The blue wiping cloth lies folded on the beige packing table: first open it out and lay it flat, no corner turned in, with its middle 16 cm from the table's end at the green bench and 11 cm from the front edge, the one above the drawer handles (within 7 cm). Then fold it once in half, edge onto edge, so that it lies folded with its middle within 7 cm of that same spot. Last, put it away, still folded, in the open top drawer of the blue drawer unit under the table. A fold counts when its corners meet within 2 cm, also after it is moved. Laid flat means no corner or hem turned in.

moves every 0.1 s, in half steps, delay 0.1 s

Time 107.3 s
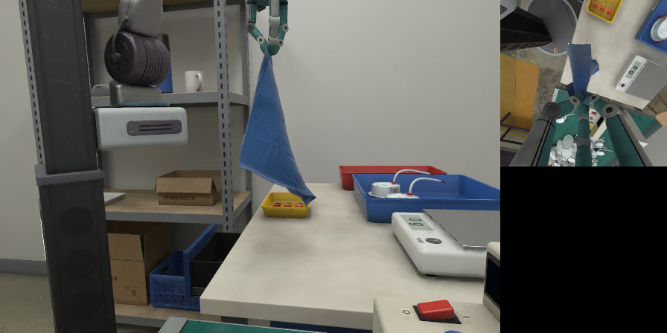C508 R510469398501600500593499464000t500494624i504502625m497501623e463397426

R500500500
hold
hold
hold
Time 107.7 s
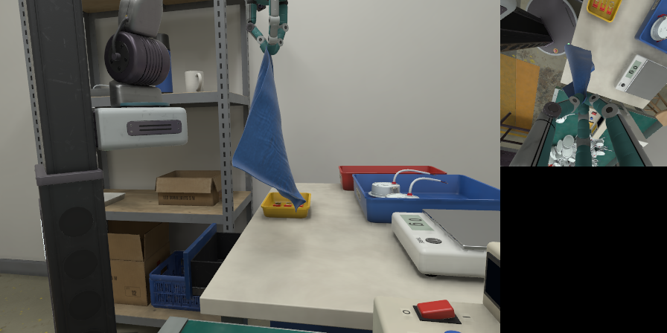C508 R510469398501600500593499464000t500494624i504502625m497501623e462397426

hold
hold
hold
hold
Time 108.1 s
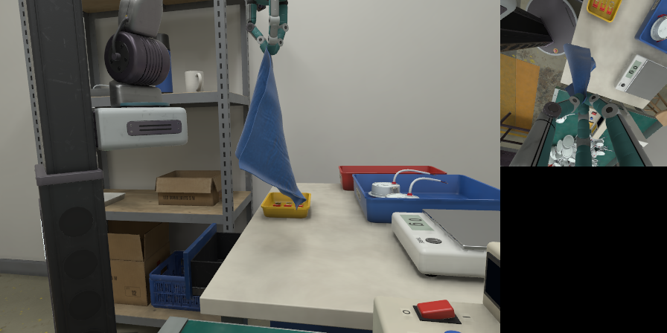C508 R510469398501600500593499464000t500494624i504502625m497501623e463397426

hold
hold
hold
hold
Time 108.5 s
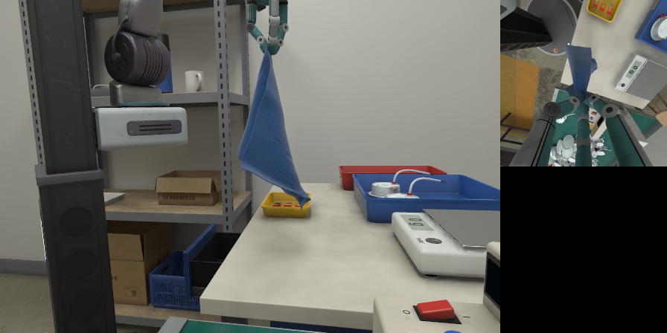C508 R510469398501600500593499464000t500494624i504502625m497501623e463397426

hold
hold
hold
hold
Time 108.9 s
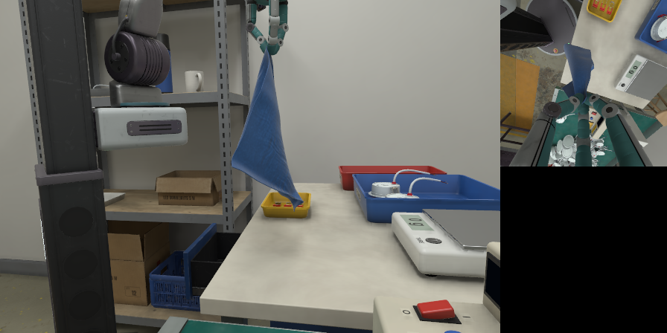C508 R510469398501600500593499464000t500494624i504502625m497501623e463397426

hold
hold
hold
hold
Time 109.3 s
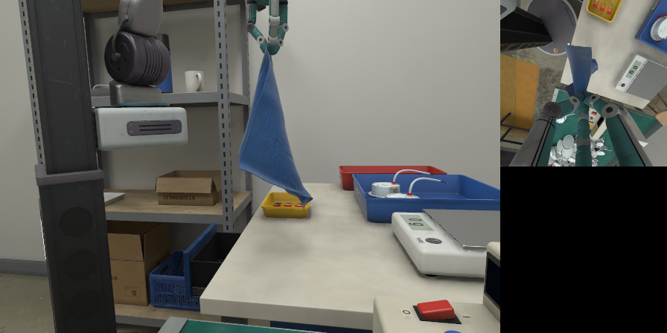C508 R510469398501600500593499464000t500494624i504502625m497501623e463397426

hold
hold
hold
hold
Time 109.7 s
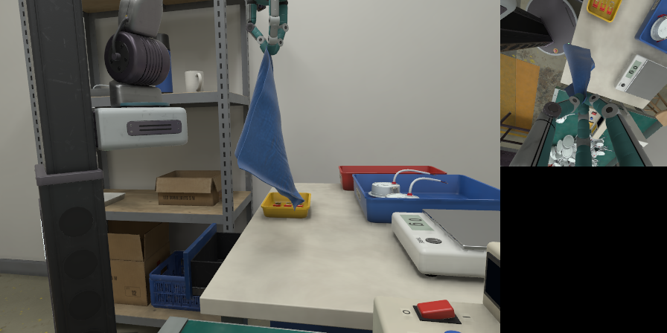C508 R510469398501600500593499464000t500494624i504502625m497501623e463397426

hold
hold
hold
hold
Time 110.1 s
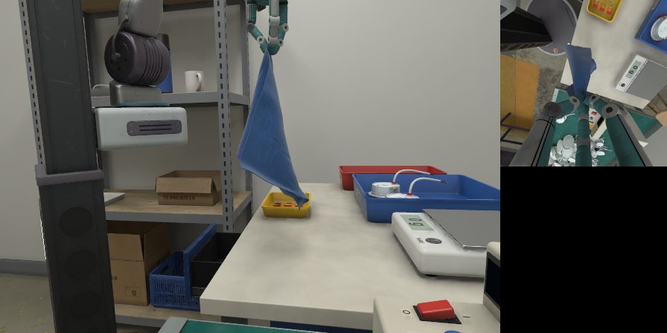C508 R510469398501600500593499464000t500494624i504502625m497501623e463397426

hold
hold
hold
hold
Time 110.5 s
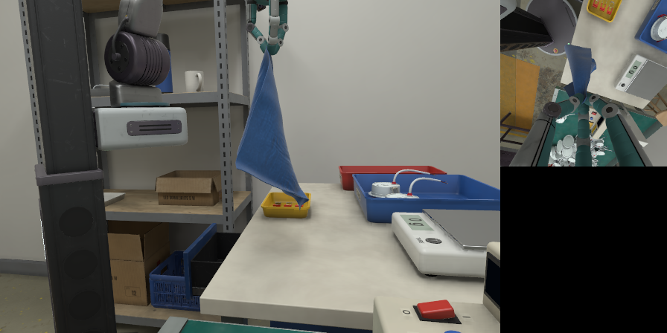C508 R510469398501600500593499464000t500494624i504502625m497501623e463397426

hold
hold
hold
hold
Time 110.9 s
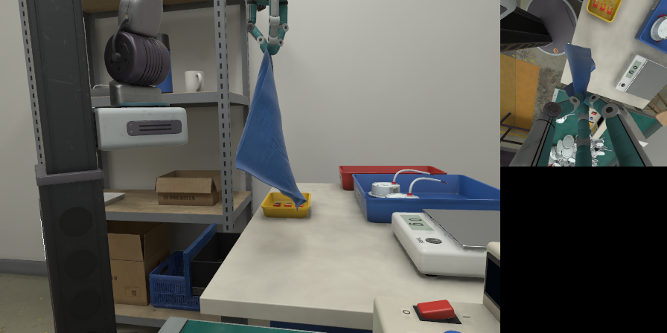C508 R510469398501600500593499464000t500494624i504502625m497501623e463397426

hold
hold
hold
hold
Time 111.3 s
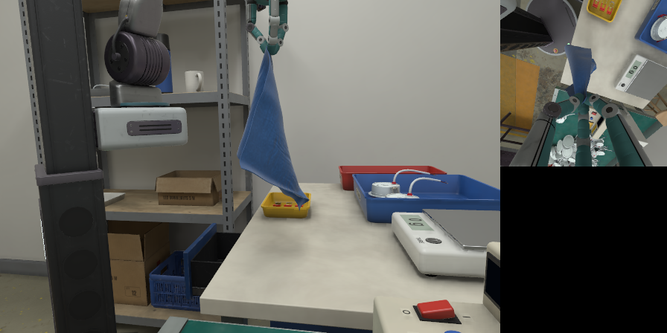C508 R510469398501600500593499464000t500494624i504502625m497501623e463397426

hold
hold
R498500498500516500500
R494500496500532500500
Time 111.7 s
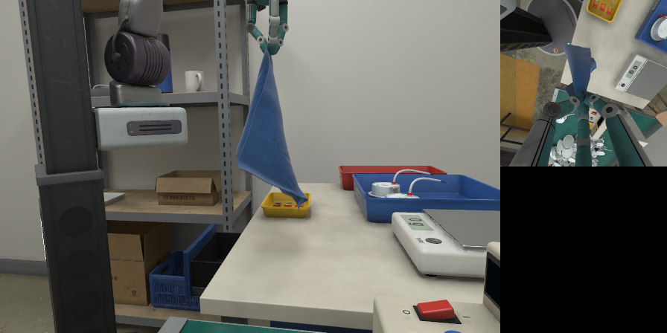C508 R510469398501600500593499463000t500494624i504502625m497501623e463397426

R488500494500548500500
R486500492500554500500
R484500492500558500500
R484500492500560500500
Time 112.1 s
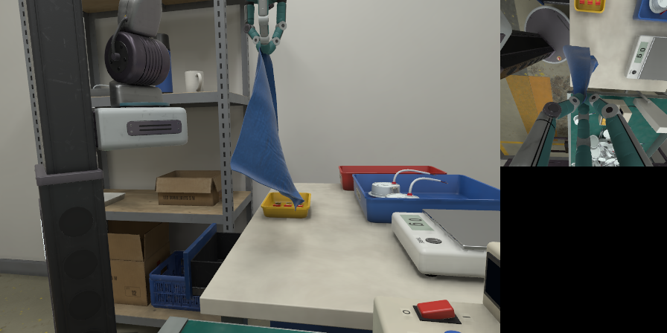C508 R507469396501600500576499434000t500494624i504502625m497502623e461396426

R484500492500560500500
R486500492500560500500
R486500494500558502500
R486500492500558502500
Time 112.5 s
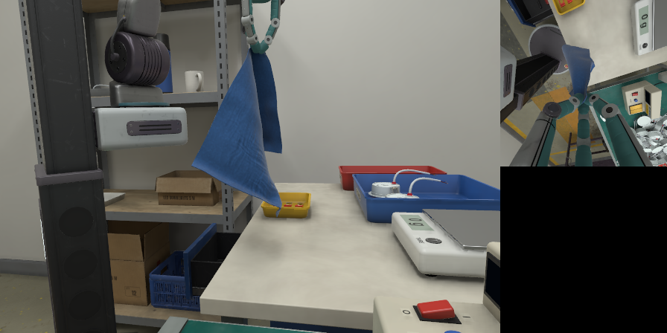C508 R504469395501600500542499409000t500494624i504502625m497501623e459396426

R486500492500560500500
R486500492500560500500
R484500492500558500500
R484500492500558500500
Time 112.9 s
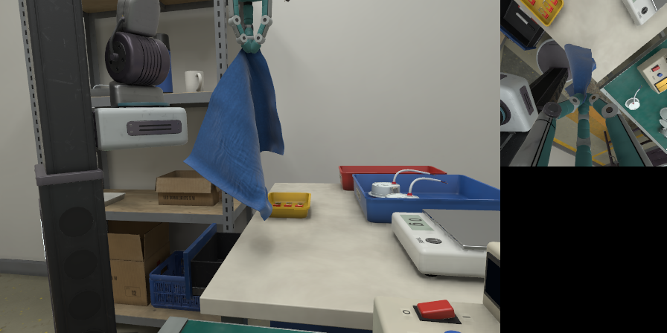C508 R501469393500600500501500400000t500494624i504502625m497501623e458395426

R484500494500560500500
R484500492500560500500
R480502492500560500500
R474504490500558500500
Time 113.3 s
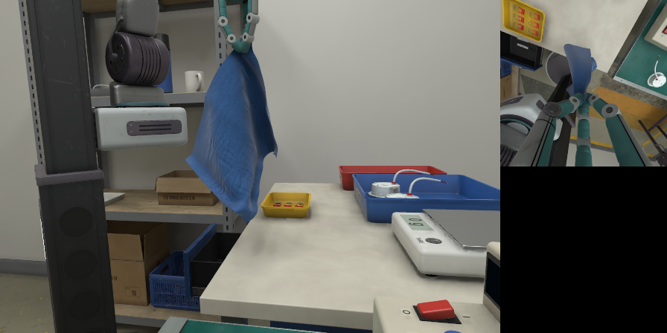C508 R496469391500600500456500410000t500494624i504502625m497502623e455395427

R466508488500558500500
R460510488500558500500
R454512486500560500500
R448514484500560500500
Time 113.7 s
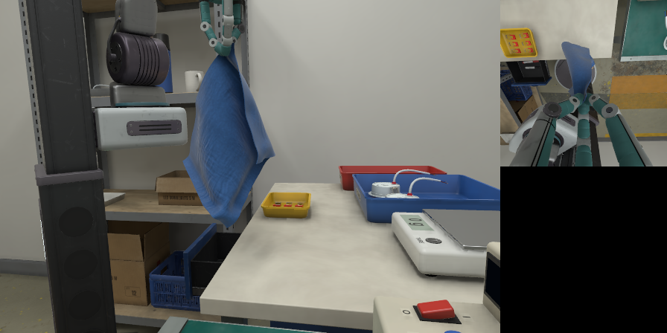C508 R488471389500600500423500436000t500494624i504502625m497502623e452394428

R444516484500560500500
R442516484500558500500
R442518484500558500500
R442520482500558500500
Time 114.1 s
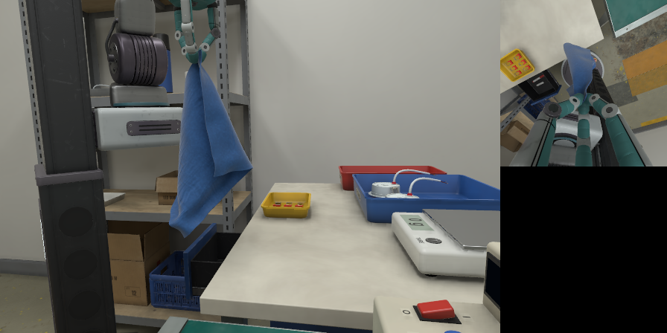C508 R478474386500600499405500468000t500494624i504502625m497502623e448393429

R442528482500558500500
R442540484500558502500
R450568486500550502500
R464594490500538500500
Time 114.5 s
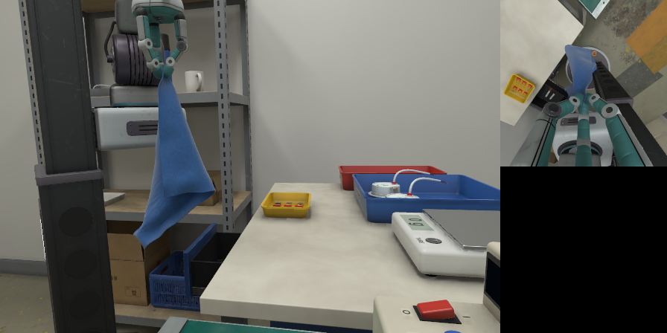C508 R465481383500600500400500508000t500494624i504502625m497502623e446393427

R482612494500520500500
R496616498500508500500
R504616500
R510614502
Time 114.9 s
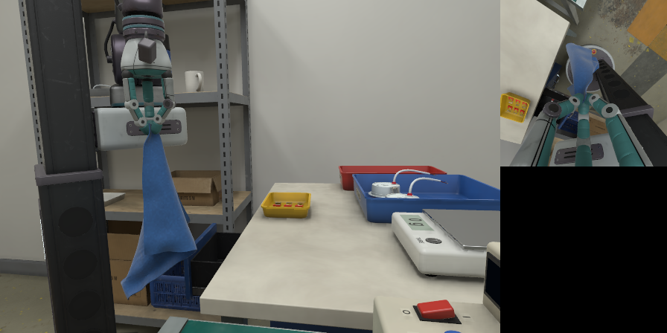C508 R462507381500600501402500522000t500494624i504502625m497502623e452400408

R518608502
R526600500
R536590498
R542584500
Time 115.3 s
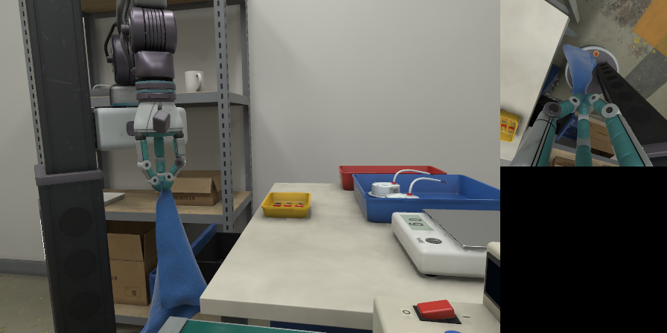C508 R466528381500600501402500522000t500494624i504502625m497502623e462415391

R548578500
R550572500
R552562498
R554552498
